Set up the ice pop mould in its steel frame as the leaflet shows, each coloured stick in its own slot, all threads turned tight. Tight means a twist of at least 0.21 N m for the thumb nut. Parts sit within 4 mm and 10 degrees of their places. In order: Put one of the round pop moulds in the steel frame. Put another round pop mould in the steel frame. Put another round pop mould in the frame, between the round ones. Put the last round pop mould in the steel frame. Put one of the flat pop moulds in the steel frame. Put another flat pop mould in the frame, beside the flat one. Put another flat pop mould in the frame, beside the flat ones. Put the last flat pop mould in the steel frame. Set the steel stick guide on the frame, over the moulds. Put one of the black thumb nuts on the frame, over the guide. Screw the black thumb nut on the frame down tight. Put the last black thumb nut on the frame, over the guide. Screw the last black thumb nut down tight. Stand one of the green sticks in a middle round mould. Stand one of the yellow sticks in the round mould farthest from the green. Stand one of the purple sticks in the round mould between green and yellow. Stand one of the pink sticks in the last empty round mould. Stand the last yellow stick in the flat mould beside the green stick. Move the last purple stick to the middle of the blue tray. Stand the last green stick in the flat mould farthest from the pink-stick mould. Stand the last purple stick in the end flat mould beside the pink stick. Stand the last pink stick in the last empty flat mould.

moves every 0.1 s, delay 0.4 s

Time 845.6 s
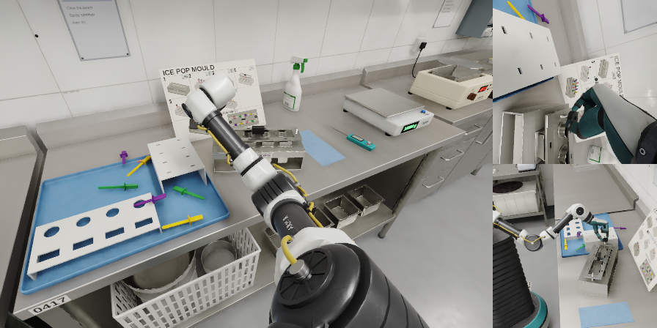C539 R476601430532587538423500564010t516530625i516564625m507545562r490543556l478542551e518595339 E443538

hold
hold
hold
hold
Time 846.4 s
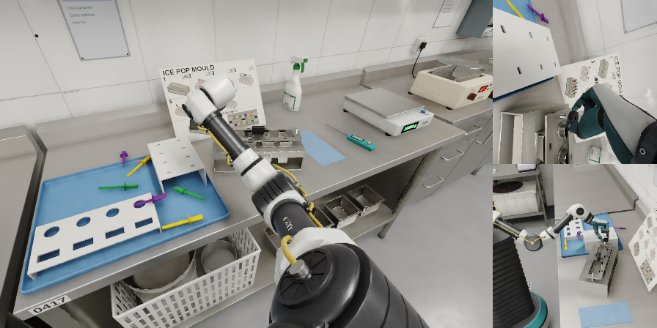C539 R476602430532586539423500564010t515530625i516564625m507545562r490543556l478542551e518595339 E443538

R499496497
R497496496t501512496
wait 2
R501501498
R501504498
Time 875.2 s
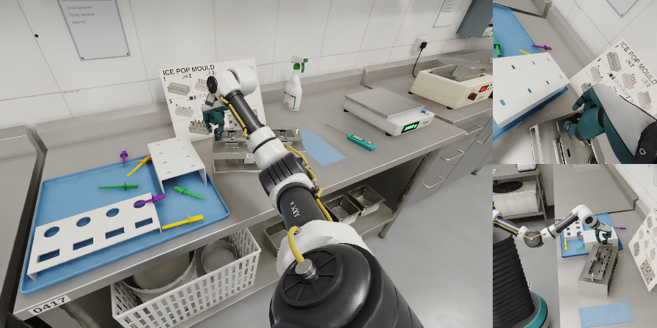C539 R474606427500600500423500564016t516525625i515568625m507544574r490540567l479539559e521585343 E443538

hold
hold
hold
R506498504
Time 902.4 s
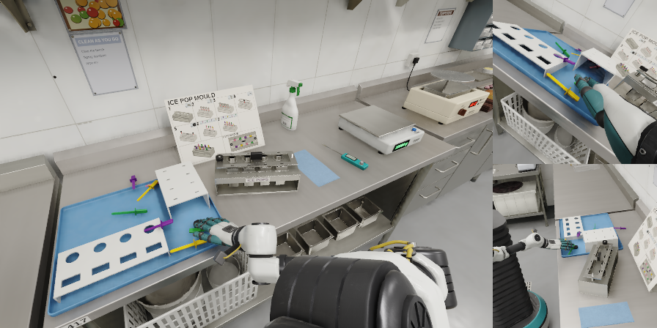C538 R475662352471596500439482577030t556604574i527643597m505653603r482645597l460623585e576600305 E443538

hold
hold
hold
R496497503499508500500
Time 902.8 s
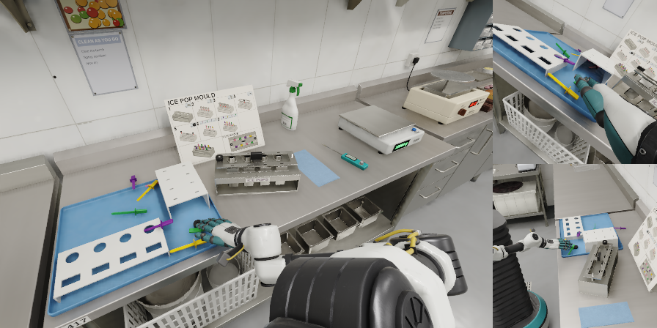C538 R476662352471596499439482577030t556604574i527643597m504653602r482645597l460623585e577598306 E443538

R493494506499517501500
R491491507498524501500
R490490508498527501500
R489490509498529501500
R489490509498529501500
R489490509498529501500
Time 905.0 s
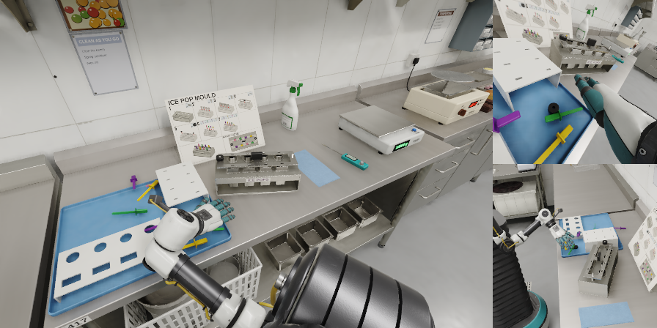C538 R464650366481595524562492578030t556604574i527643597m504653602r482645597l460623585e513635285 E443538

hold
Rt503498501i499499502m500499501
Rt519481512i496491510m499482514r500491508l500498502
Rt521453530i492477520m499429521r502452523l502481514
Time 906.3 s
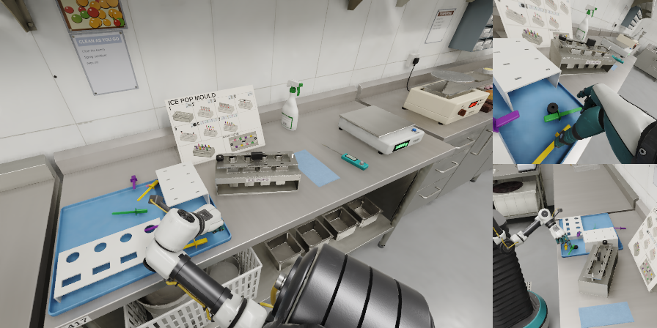C538 R465649366481595524562492578069t521490624i516606624m506543578r490540567l478539563e514635285 E443538

B498500464
B497500449
B496501441
B496501441
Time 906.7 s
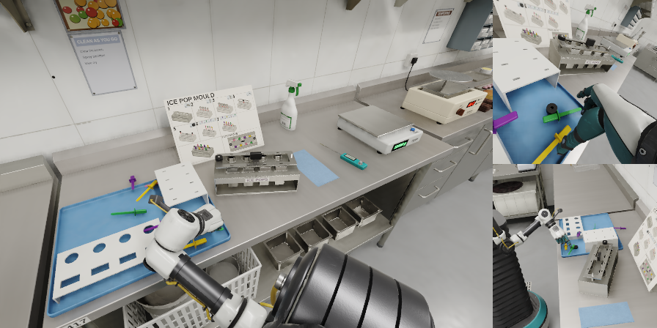C538 R465649366481595524562492578072t515488623i516606624m506544575r490540566l479539560e514635285 E443538

B497500450
B498500464
B499500482
hold
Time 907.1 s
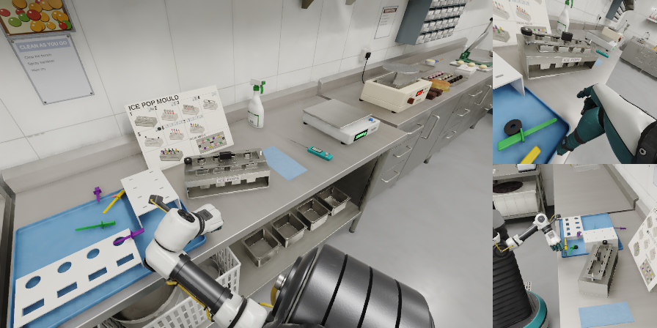C538 R465649366481595524562492578072t515488623i516606624m506544575r490540566l479539560e514635285 E443538

hold
hold
hold
hold
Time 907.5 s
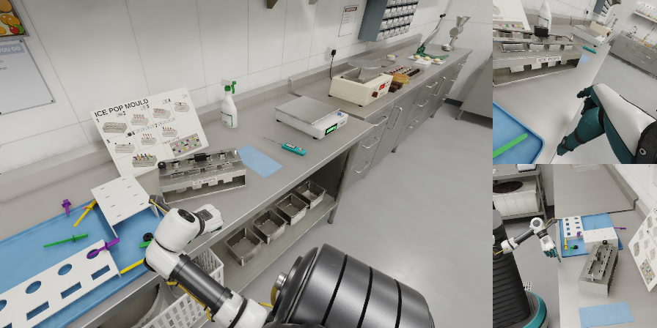C538 R465649366481595524562492578072t515488623i516606624m506544575r490540566l479539560e514635285 E443538

hold
E514504
E540512
E569521
E584525
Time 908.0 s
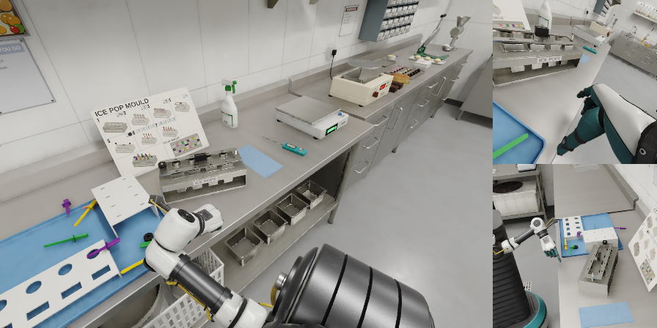C538 R465649366481595524562492578072t515488623i516606624m506544575r490540566l479539560e514635285 E443538

E577523
E550515
hold
hold
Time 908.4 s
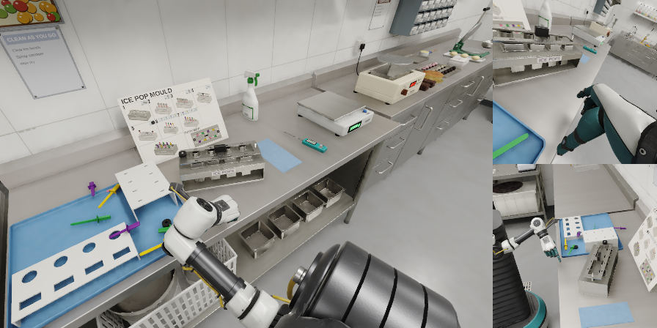C541 R490648370486595527575492566072t515488623i516606624m506544575r490540566l479539560e524634282 E453541

hold
hold
hold
hold
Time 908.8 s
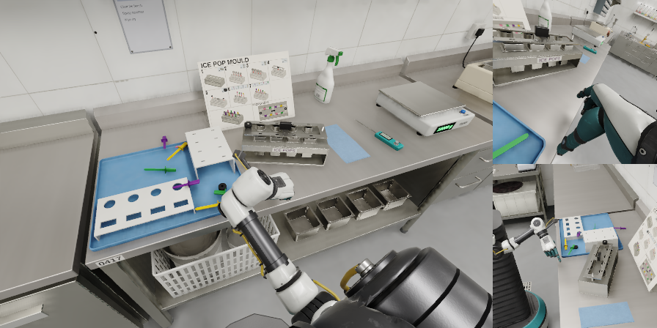C544 R521647369492595530588492548072t515488623i516606624m506544575r490540566l479539560e535633276 E466545

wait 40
R489499503500505500500t500508502i500488502
R477499507499510501500t500513502i500482502
R461499512499516502500t500513501
R452499515498520502500t500510500i500489500
R446499517498522502500i500489500
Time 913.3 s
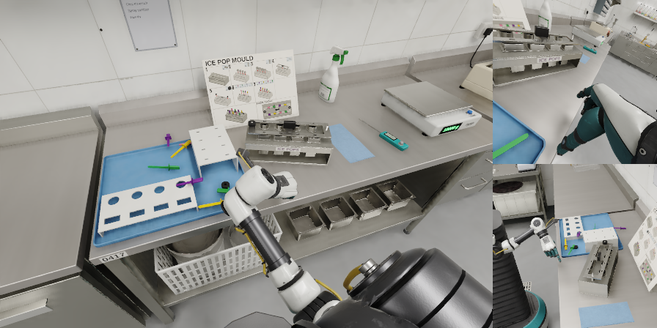C545 R520647370493595530589492545070t515489623i516603624m506544575r490540566l479539560e532633276 E466545

R447499517498522503500i500489500
R449499516498522503500t500502498i500496500
R453498514498520502500t500508500i500496500
R462498511499516502500t500511500
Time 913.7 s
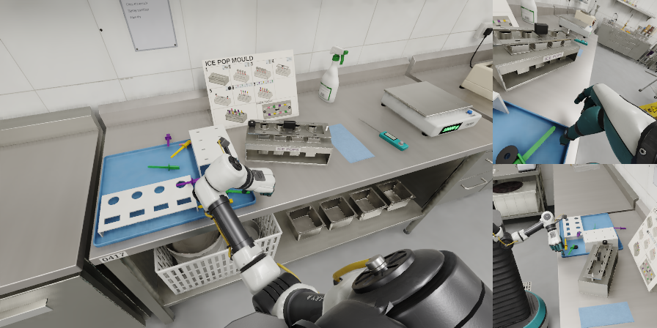C545 R502647376498596529598496520044t515505626i516583626m506544575r490540566l479539560e509626287 E466545

R472498507499512502500t500511500
R485498503499507501500t500505500i500492499m500500499r500500499
R494498500t499500500i499500500r500499500
Rt500507499i500494499r500500499
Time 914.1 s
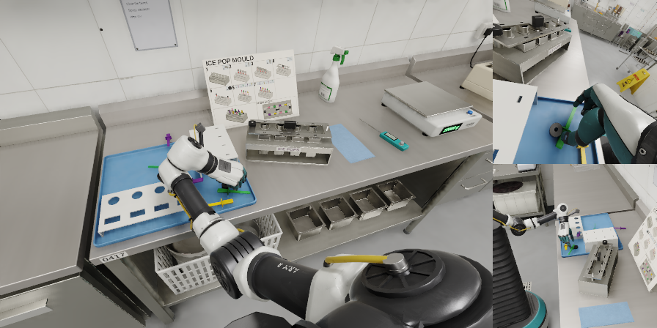C545 R483647382503596526600499491034t515511625i516576626m506544575r490540566l479539560e492610301 E466545

Rt500502500i500503500m500500501r500500501
Ri500503500
hold
hold
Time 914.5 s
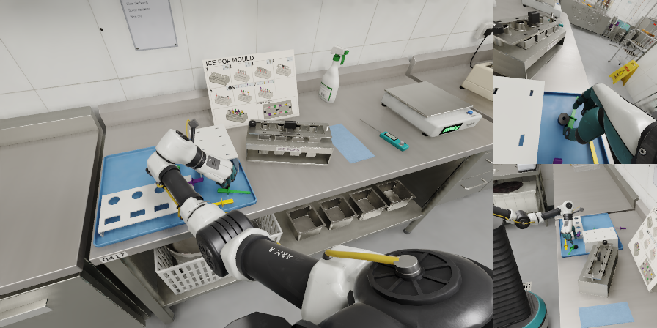C545 R479647383504597525599499485027t515517625i515573625m506544574r490540566l479539560e489605304 E466545

hold
hold
hold
R501498498
hold
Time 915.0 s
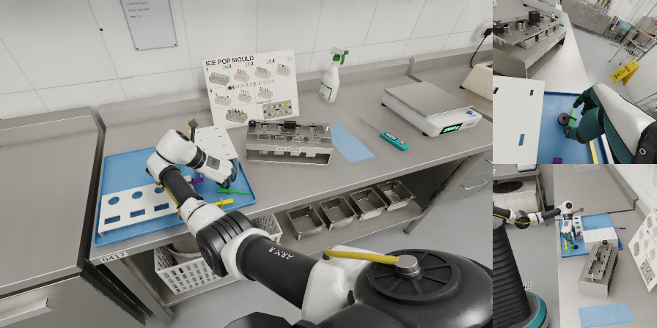C545 R479647383504597525599500485027t515518625i515575625m506544575r490540567l479539560e489605304 E466545

hold
R500498498
hold
hold
hold
R501498499
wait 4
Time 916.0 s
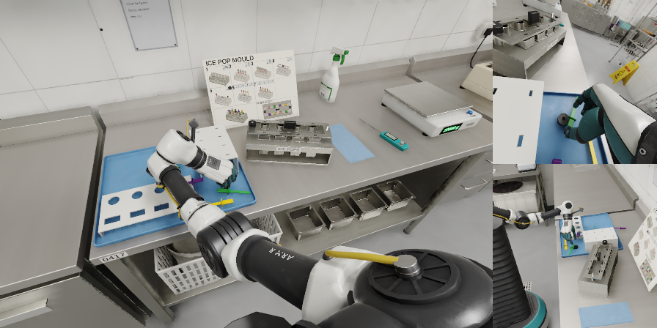C545 R480647383504597525599500485027t515518625i515575625m506544575r490540567l479539560e489605304 E466545

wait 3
R500506501
R500514503
R500517504
R500516504
R501514503
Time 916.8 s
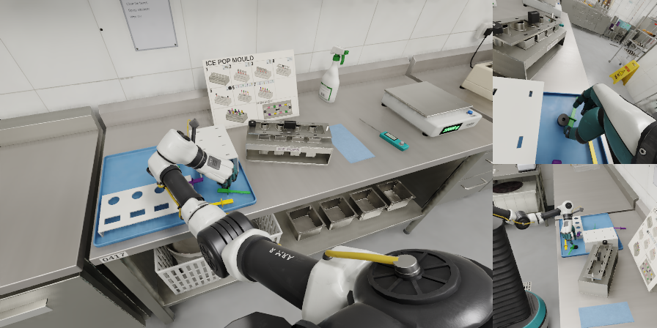C545 R480648384504597525599500485027t515518625i515575625m506544575r490540567l479539560e489605304 E466545

R501512502
R500506501
R500501499
hold
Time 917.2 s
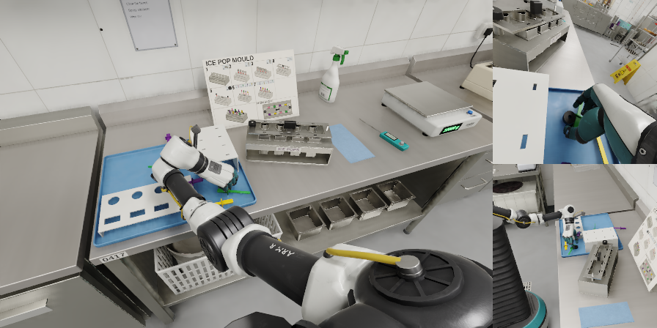C545 R480656386504597525599499485027t515518625i515575625m506544575r490540567l479539560e489603306 E466545

Rt500506500i500495500
hold
Rt500506500i500495500
Rt500505500i500495500
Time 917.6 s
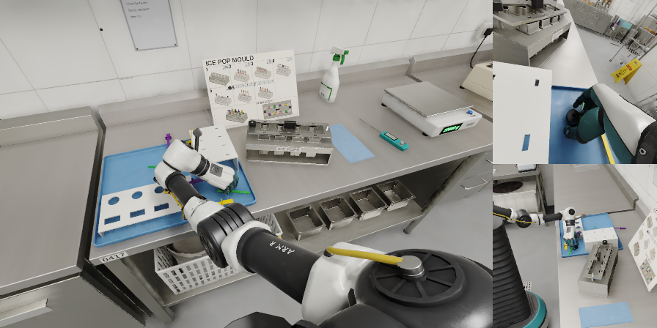C545 R480658386504597525599500485027t515518625i515575625m506544575r490540567l479539560e489603307 E466545

Rt500505500i500495500
Rt500505500i500495500
Rt500503500i500495500
Rt500504499i500496499m500500499r500500499
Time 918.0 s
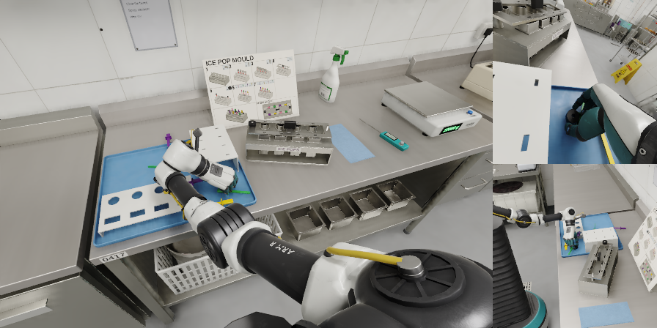C545 R480658386504597525599500485017t515525625i515570625m506544575r490540567l479539560e489603307 E466545

Rt501509497i501492497m500500497r500500497l500501498
Rt501513496i502489496l501500497
Ri501489497m500500497r500500497l501500497
Rm500500497r500500497l501500497
Rt500511497m500500497r500500497
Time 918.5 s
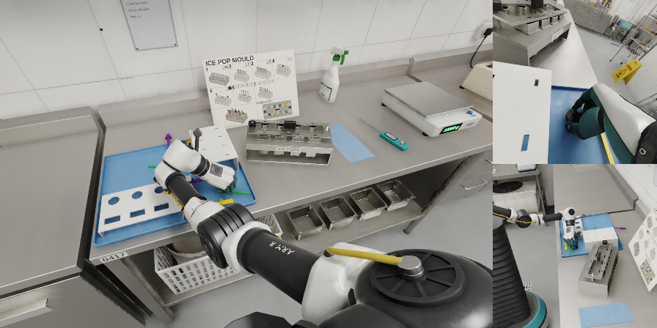C545 R480658386504597525599500485013t515527625i515567626m506544575r490540566l479539560e489603307 E466545

Rm500500497r500500497l500500498
Rm500500497r500500497l500500498
R500496499
R500487499i502488497m500500497r500501497l500501498
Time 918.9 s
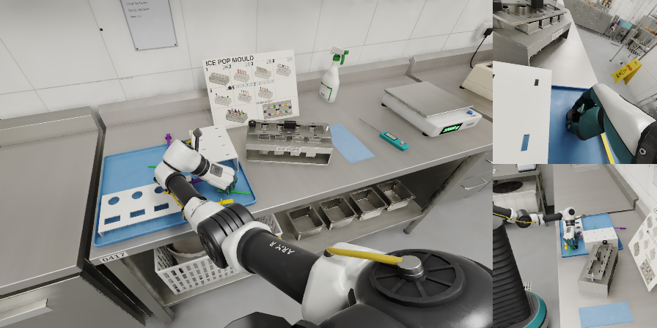C545 R480658386504597525599500485012t516529624i515567625m506544570r490540562l479539556e489603307 E466545

R501476499
R505469501501498500500m500500497
R513467505500494500500m500501498r499501499l500501499
R529469512500488500500
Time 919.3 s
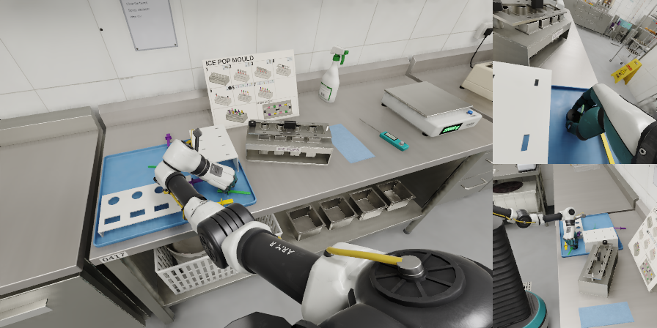C545 R480657386504597525599500485012t515529624i515567625m507544567r490540559l479539553e489603307 E466545

R542471518500483500500
R548474521500481500500m500500499r500502499l500501499
R550473523500479500500
R549473523500479500500
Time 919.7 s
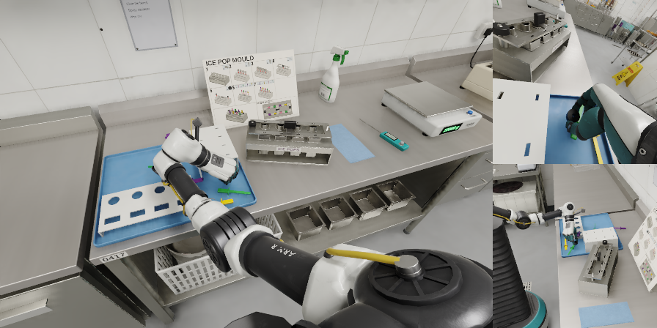C545 R484645388502597526600500491012t515529624i515566625m507545563r490541557l478541552e494607306 E466545

R549472522501479499500
R549473522501479499500
R549476522500479500500
R551480524500478500500
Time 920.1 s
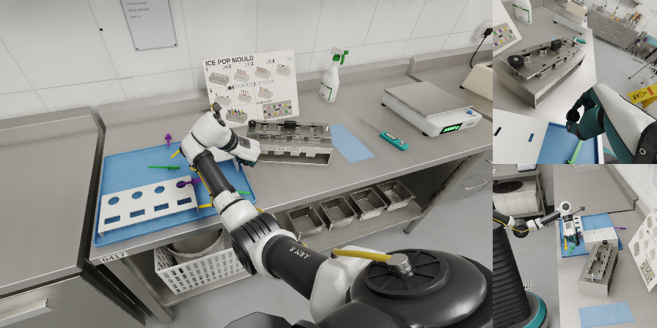C545 R504635398494597525598501520012t515529624i515566625m507545562r490543556l478542551e511613309 E466545

R552486524501478500500
R554491525501477500500
R554495525500477500500
R554497525500478500500
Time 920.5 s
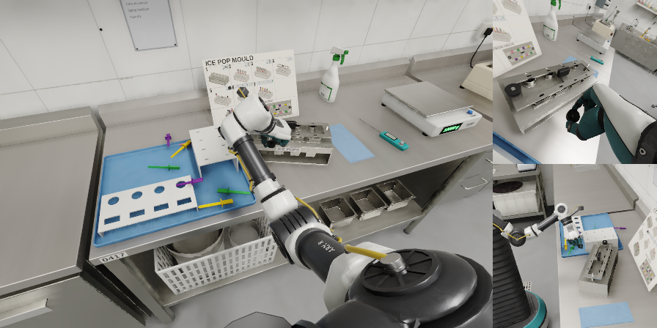C545 R524625408487597522587501549012t515529624i515566625m507545562r490543556l478542551e534612315 E466545

R553498524501478500500
R553498524501478500500
R552498524501479501500
R542498520501483501500
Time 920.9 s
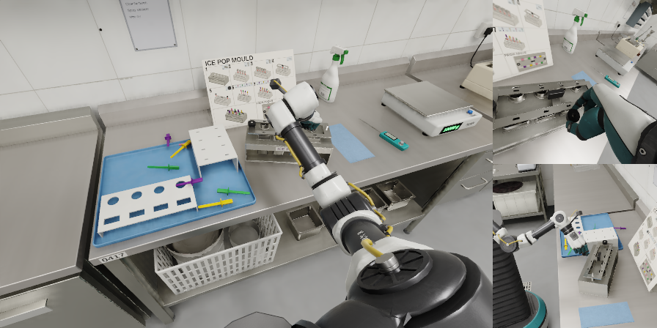C545 R546622418481597516566500575012t515529624i515566625m507545562r490543556l478542551e559602317 E466545

R529498513501488500500
R514499506
hold
R499499497500500500500
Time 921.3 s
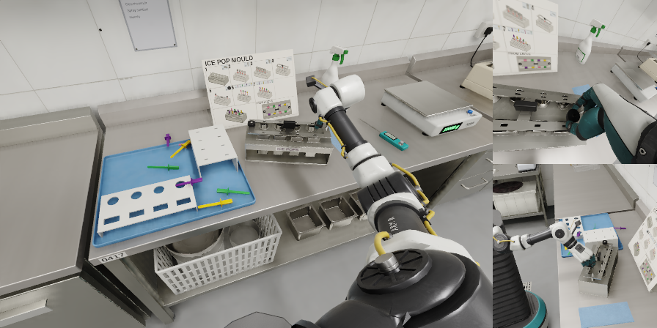C545 R568622429476597510540501592012t515529624i515566625m507545562r490543556l478542551e568590322 E466545

hold
hold
R500499498
hold
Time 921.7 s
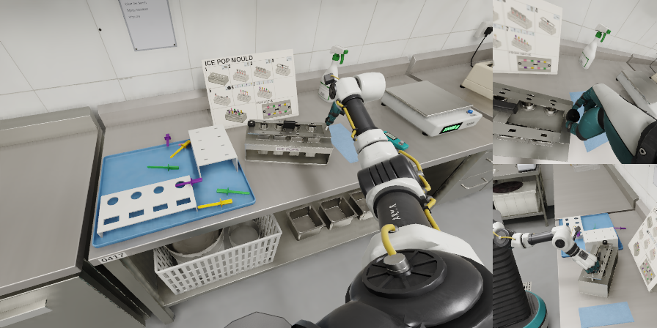C545 R574622431475597508532500595012t515529624i515566625m507545562r490543556l478542551e567587324 E466545

hold
hold
hold
hold
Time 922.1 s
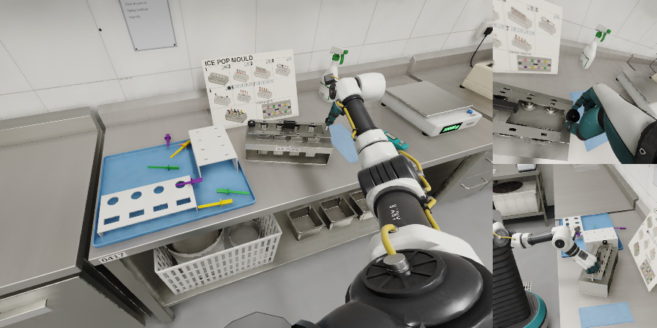C545 R574623431475597508532500595012t515529624i515566625m507545562r490543556l478542551e567587324 E466545

R499497497
hold
R499498497
R499498497
hold
R499498498
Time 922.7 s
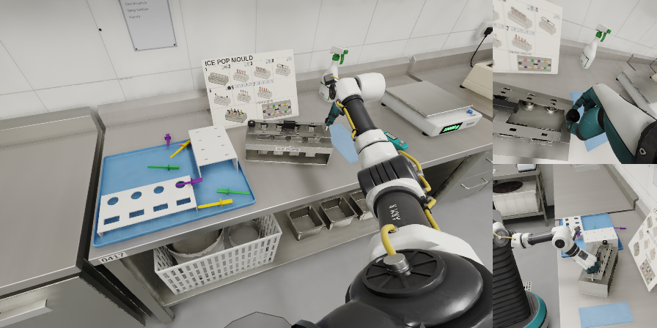C545 R574622431475597508532500595012t515529624i515566625m507545562r490543556l478542551e567587324 E466545

R498501499
R498504499
R499506499
R499505498
R499502498
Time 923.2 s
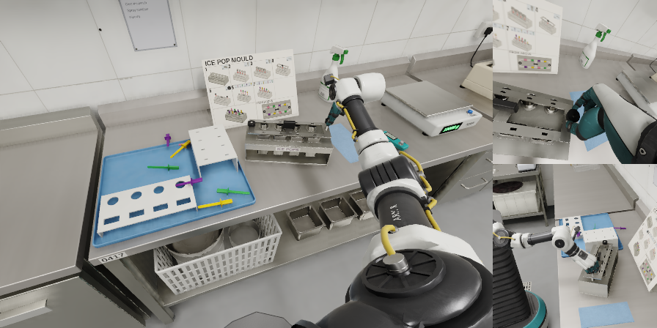C545 R573623431475597508532500595012t515529624i515566625m507545562r490543556l478542551e567587324 E466545

hold
hold
hold
hold
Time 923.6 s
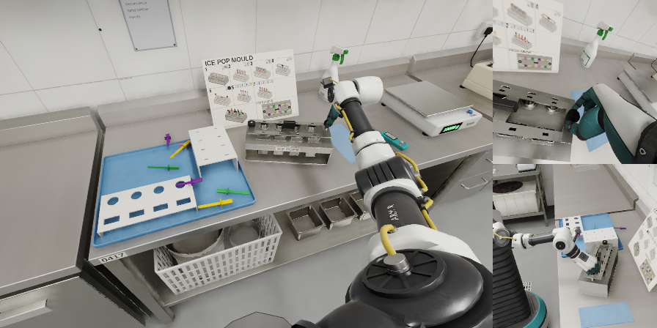C545 R573625431475597508532500595012t515529624i515566625m507545562r490543556l478542551e566588324 E466545

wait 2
R499502498
R499506498t500508498i501491498
R499505497t500503499i500497499
Rt500499500i500501500
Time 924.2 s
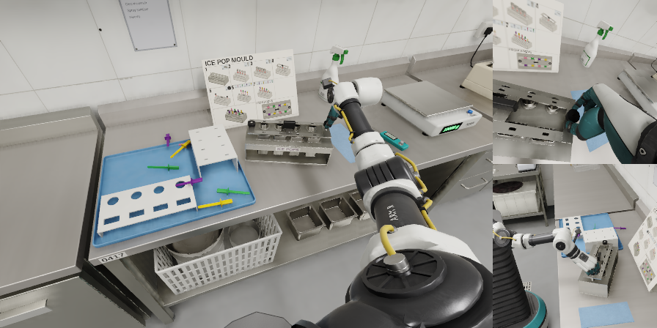C545 R573626432475597508532500595012t515528624i515566625m507545562r490543556l478542551e566588324 E466545

Rt500499500i500502500
R499498498t500499500
R493498500i500501500
R487496501
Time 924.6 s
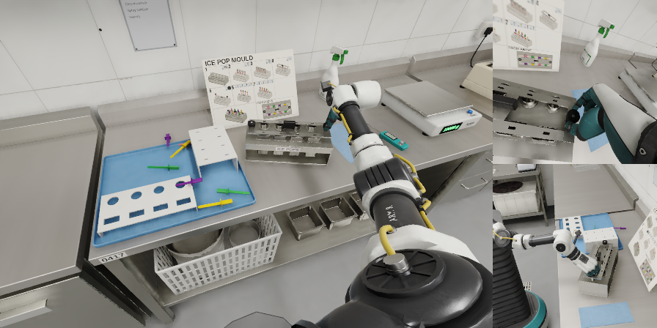C545 R573628431475597508532500595015t515527624i515567625m507545562r490543556l478542551e565588324 E466545

R486496494i500499500
R491497487t500499500i500499500m500499504r500499502l500499501
R501498487i501500500m500498507r500498506l501498505
R509497493i501500500m500498507
R513498495i500497499m500500505r500499504
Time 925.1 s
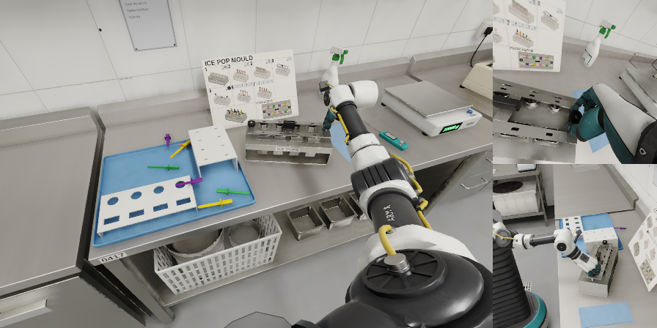C545 R570628432475597508532500595016t515526624i515569625m507545562r490543556l478542551e564590323 E466545

R515498494r500500502l500500502
R516498491i498495499
R515498490i498491499r500500501
R513497499i499488499
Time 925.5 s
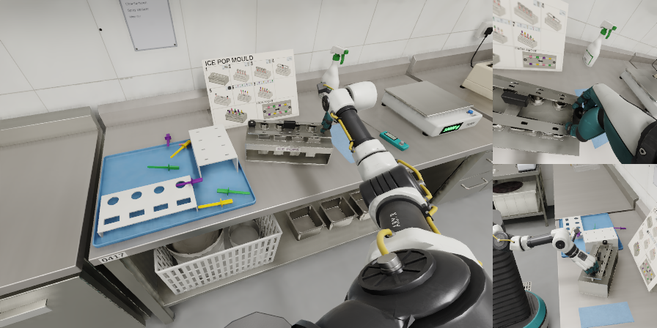C545 R570628429475596508532500595017t515525624i517571626m507543569r490541561l479540555e569590320 E466545

R509497512i500488498
R504498519i500494499
R495499513i500501500m500500502r500500502l500500501
R489499505i500504501l500500502
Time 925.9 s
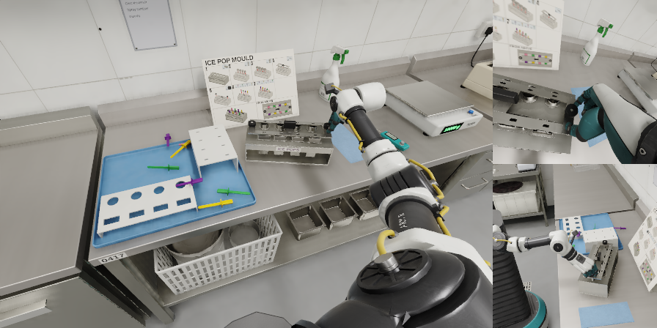C545 R575628427475597508532500595018t515525624i514573626m507543571r490541563l478540557e572589319 E466545

R487499501t503502500
R485499501t507503500
R484499504t509505500r500499500l501499501
R484500506t510507500
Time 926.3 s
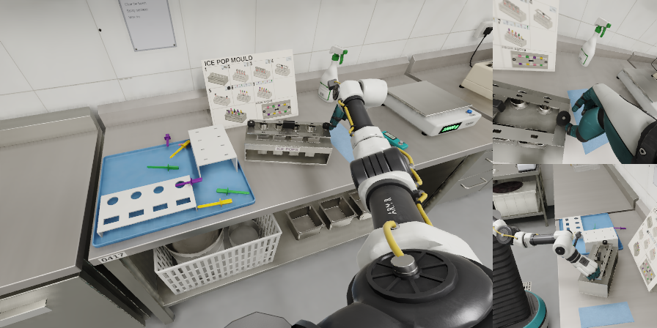C545 R577627434475597508532501595017t511522624i515566625m507543572r490541564l478540557e562584328 E466545

R487499498t510511500
R490499486t506512499
R494499476t500504500m499500501
R499498480t496498500r500500501
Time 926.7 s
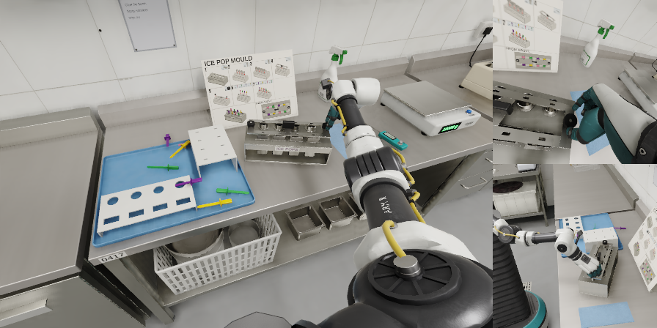C545 R572627436475597508532501595024t512517625i515569625m507543573r490540565l478539559e557584330 E466545

R506497489m500500501
R511497495
R514497495
R516498492i498494499
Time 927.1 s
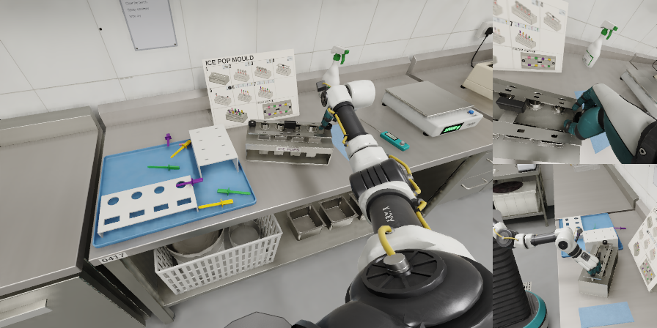C545 R569628429476597508532500595013t519528624i515569626m506543573r490540565l479539559e568591320 E466545

R515498490i499491498
R513498497i499488498
R509497510i501488498
R506497519i501492499
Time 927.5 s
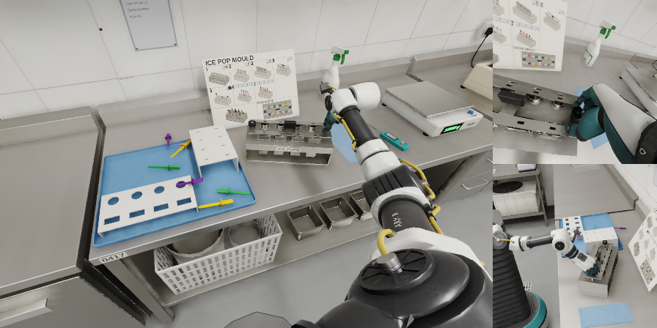C545 R573628428475597508532500595020t516525624i516576626m506543574r490540566l479539559e572590319 E466545

R498498515i500501500
R490500506i500504501
R487499501
R485500501
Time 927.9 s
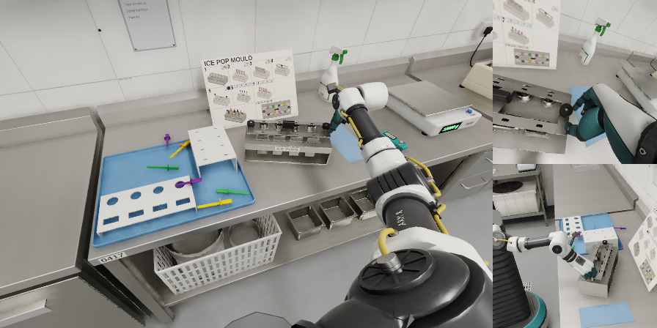C545 R577627431475596508532500595015t515525624i515565625m507543574r490540566l479539559e564586326 E466545

R484500504t508505500
R484500506t509507500
R487500500t510510499
R490499488t506512498
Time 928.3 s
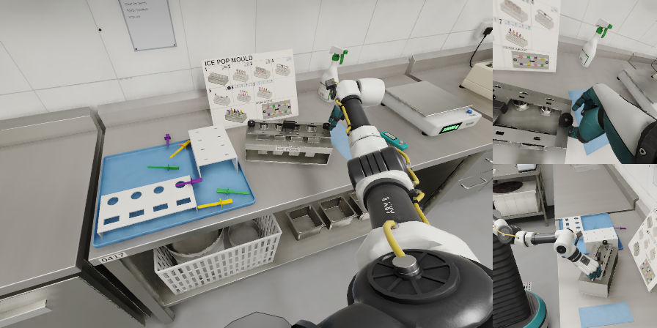C545 R575627434476597508532501595020t509521624i515568625m507543574r490540566l479539559e560585328 E466545

R493499478t501505499
R497498479t497499500
R505497487t496497501
R510497494
